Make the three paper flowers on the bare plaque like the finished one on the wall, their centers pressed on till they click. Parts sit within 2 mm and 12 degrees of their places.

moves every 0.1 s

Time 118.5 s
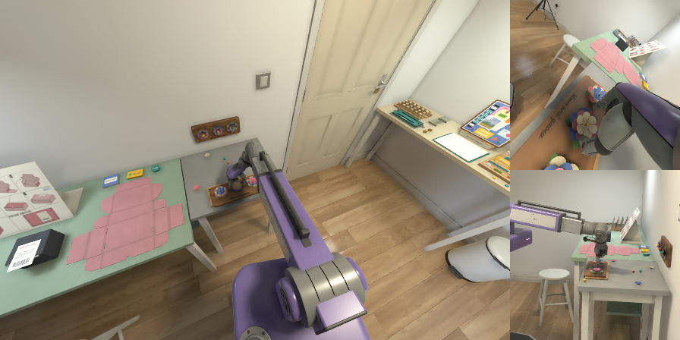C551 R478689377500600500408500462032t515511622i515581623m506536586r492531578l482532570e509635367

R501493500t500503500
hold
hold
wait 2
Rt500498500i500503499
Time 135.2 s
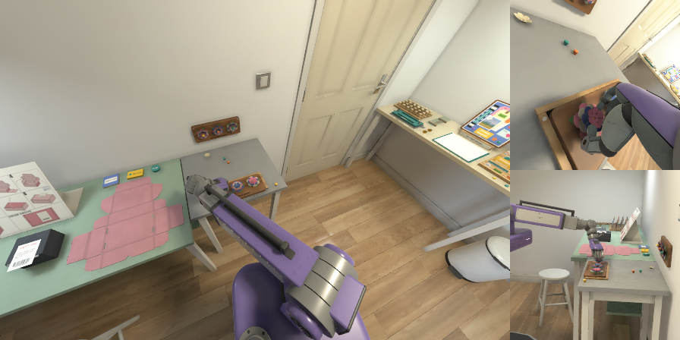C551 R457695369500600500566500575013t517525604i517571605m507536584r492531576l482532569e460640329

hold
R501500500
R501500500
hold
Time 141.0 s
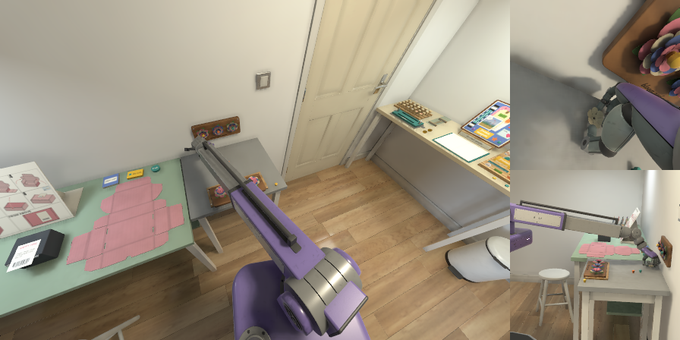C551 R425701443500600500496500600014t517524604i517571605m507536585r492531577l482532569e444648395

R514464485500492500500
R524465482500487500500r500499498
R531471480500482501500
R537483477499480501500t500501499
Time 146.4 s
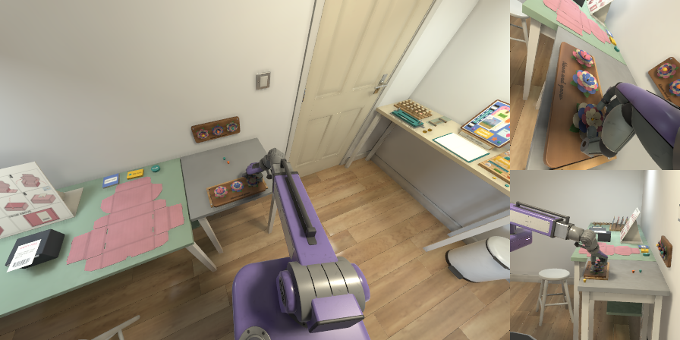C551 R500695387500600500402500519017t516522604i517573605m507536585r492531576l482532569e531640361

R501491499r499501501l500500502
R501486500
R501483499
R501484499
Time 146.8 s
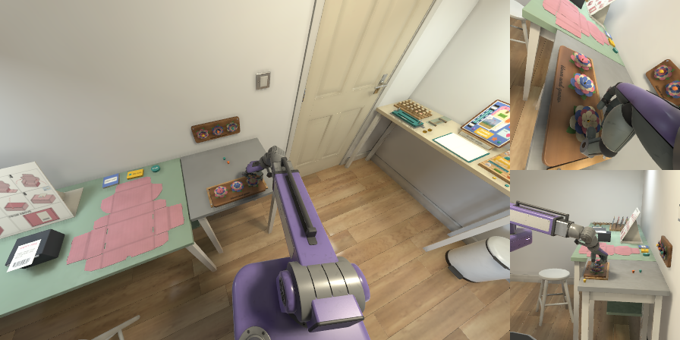C551 R500692387500600500402501519019t517521605i517574605m507536586r491532578l482532570e531636360

R500487500m499501500
R500493500
hold
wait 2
Rt500498503i500504505m500502504
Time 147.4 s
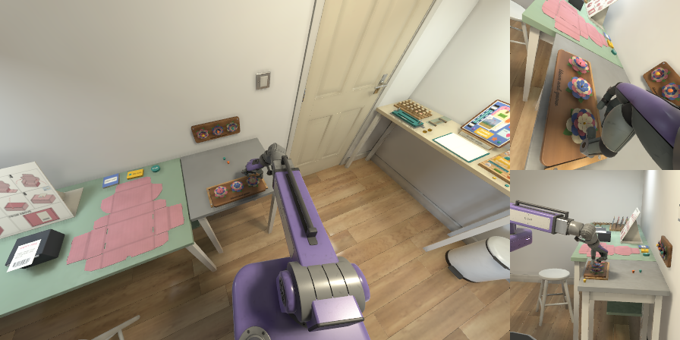C551 R500688387500600500402501519019t517521605i517574605m506536586r491532578l482532570e531634360

Rt501491511i500513512m499513521
Rt501480515i503521513m499533533
Rt501474513i504523508m500553530
Rt499479506i505513503m501551516
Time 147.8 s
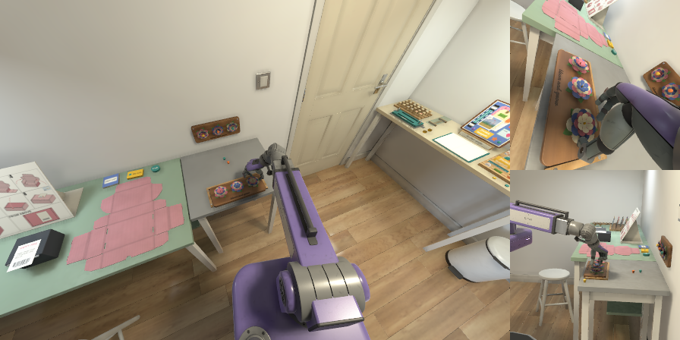C551 R500688387500600500402501519065t518502621i519596620m505568620r491532578l482532570e531634360

Rt498488501i505507499m502537503
Rm501518499
hold
R500499500t499503500i501499501m500498500
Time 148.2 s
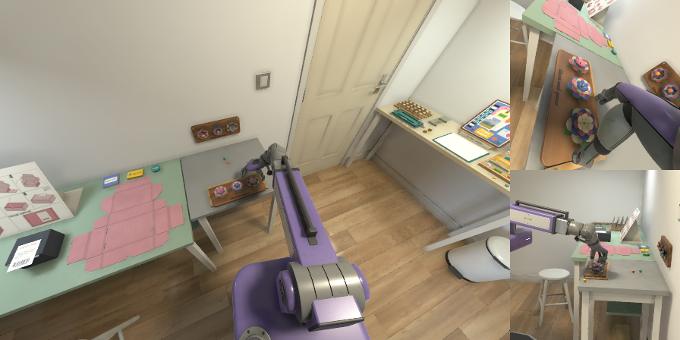C551 R500688387500600500402501519093t516490622i524603619m506604623r491532578l482532570e531634360

R497499504t499507500i500495501m500493500
R491499509t499510500i500492502m500490500
R482499519500499500500t499511500i500491502m500490500
R473499528500498501500t500511500m500490500
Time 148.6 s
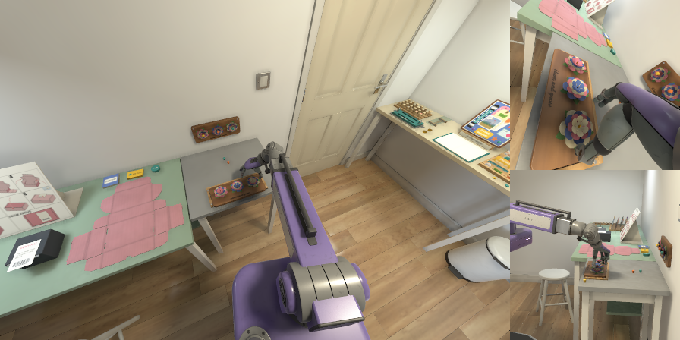C551 R497687390501600500402501519079t515500622i524595621m506595623r491532578l482532570e528634364

R465499536500497501500t500511500i500493502m500489500
R462500539t500510500i500492501m500489500
R460500541501498500500t500508500i500490501m500489500
R461500540501498500500t500506500i500489500m500489500
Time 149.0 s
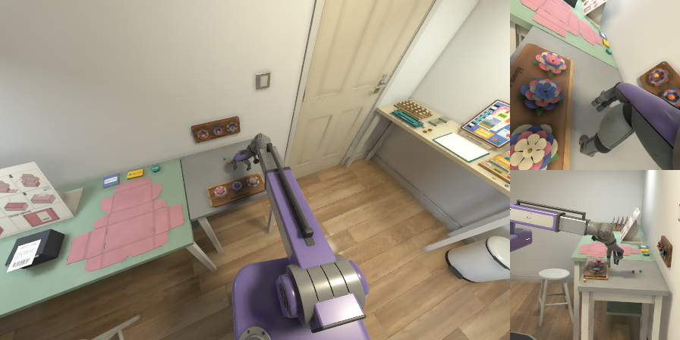C551 R482688405501600499401501516055t515513622i524585623m506581623r491532578l482532570e515634381

R461501540t500505500i500489500m500489500
R461504540500498501500t500505500i500489500m500494500
R464508536t500506500i500490500m500495500
R470512531501498501500t500507500i500495500m500496500
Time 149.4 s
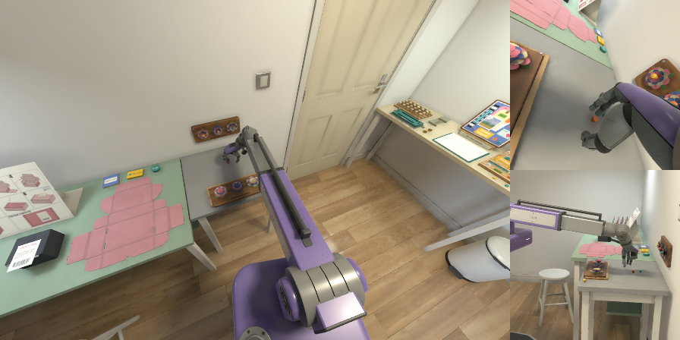C551 R467690421501600499401501513037t515519622i524571623m506571623r491532578l482532570e502636398

R480514520t500507500i500497500
R490513511t500504499i499495500m500495499
R498507503t502521493i498486497m500488495r500499497l501500498
R500502500t500501500i500500499m500501500r500499500l500501501
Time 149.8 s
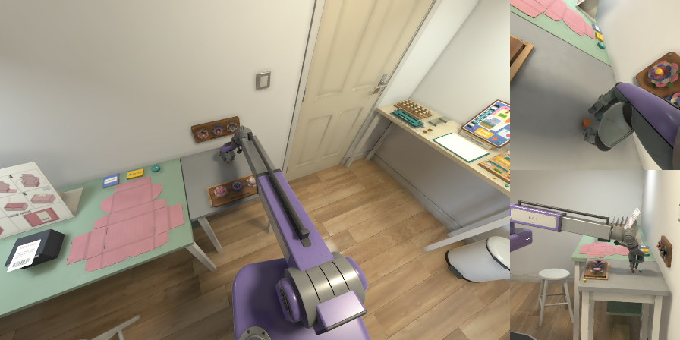C551 R461695427500600500401500512018t516530620i523563623m506563622r491531577l482532570e497641404

R501499499500499500500t499497501i501505500
Rt499492503r500500501
hold
Rl501500500
hold
R501498499
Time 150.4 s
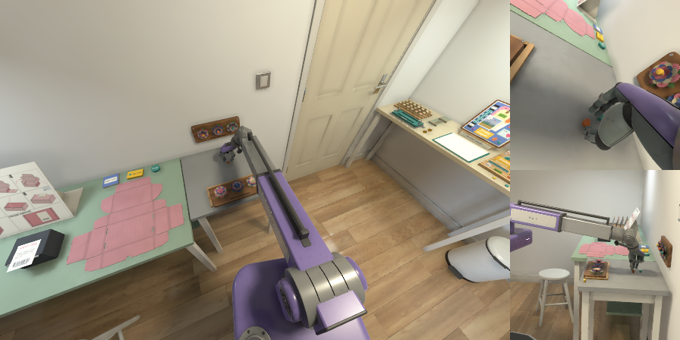C551 R461695427500600500401500511025t515527622i524568623m506568623r491531578l482532570e496641404

hold
R501497499
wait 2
R501499499
hold
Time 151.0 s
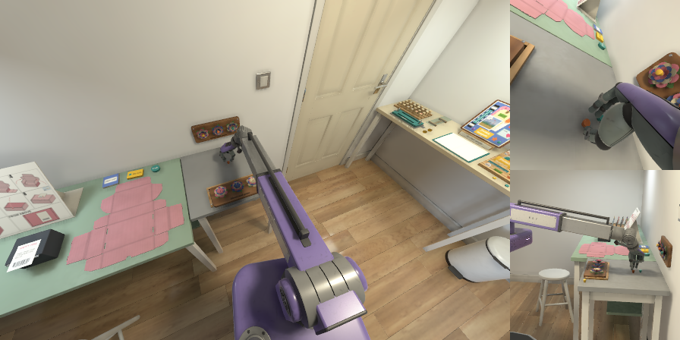C551 R461694427500600500401500511025t515527622i524568623m506568623r491531578l482532570e496640404

R501501499
R501503499
R501506499
R501508499
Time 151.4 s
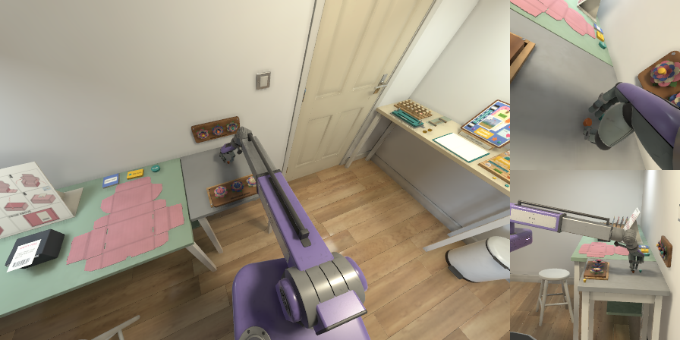C551 R461696427500600500401500511025t515527622i524568623m506568623r491531578l482532570e496642404

R501508499t500504500i500499500m500497500
R501506499t500505500i500497500m500495500
R501504499t500505500m500495500
R501502500t500504500i500497500m500495500
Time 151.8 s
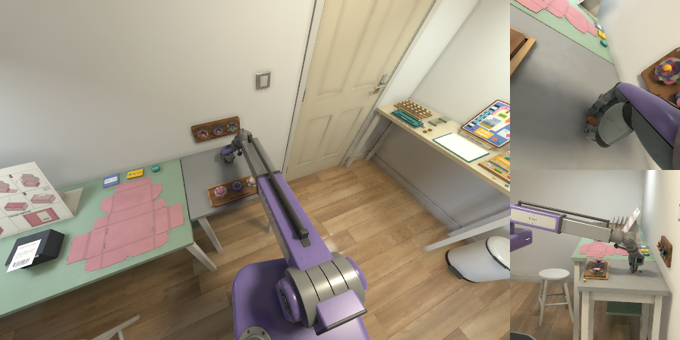C551 R461699427500600500401500511018t515532622i524566623m506564623r491531578l482532570e496644404

R501501500t500504500i500497500m500495500
Rt500504500i500497500m500495500
Rt500504500i500497500
Rt500499500i500497500m500500499
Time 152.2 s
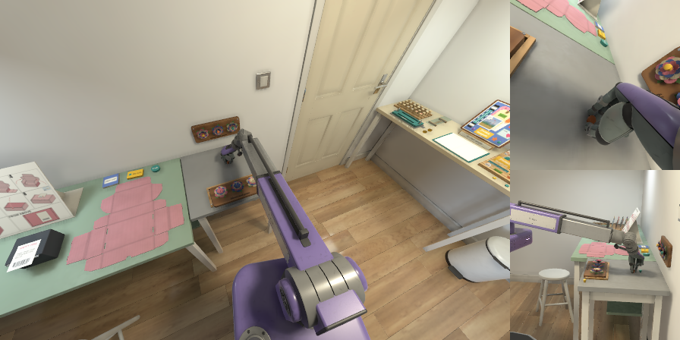C551 R461700427500600500401500511011t515535622i524562623m506560624r491531578l482532570e496645404

Ri500497499m500500499
Ri500496499
Rt500506498i499500500m500497499r500500499
Rt501508497m500496499r500499496l501499497
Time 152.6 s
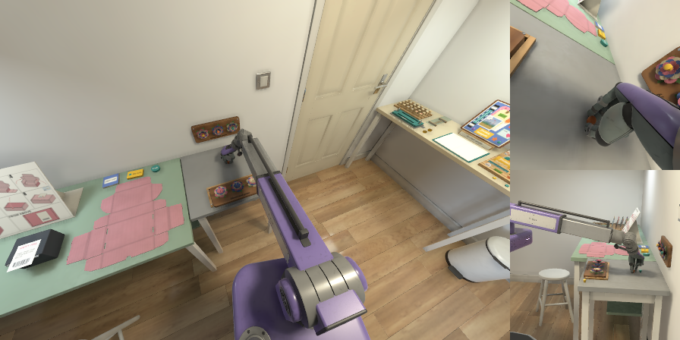C551 R461700427500600500401500511010t515535622i524560622m506559623r491531578l482532570e496645404

R501495499t500507498m500497499l501499496
R501488499t500504499i500498499r500499496
R502479495r500499496l501500497
R505469488500501500500r500499496
